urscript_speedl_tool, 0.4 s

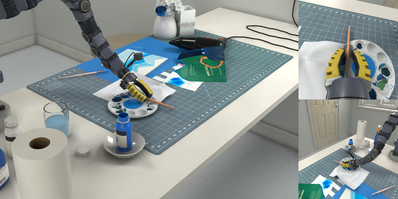R -7 684 1247, 70 54 -46, -55 0 -84, 18. Camera 715, 1 49 87, 100 -1 0

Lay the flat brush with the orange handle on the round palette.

speedl(in_tool([0.018, -0.001, -0.015, 0.00, 0.00, 0.00]), a=5)
rq_move(140)
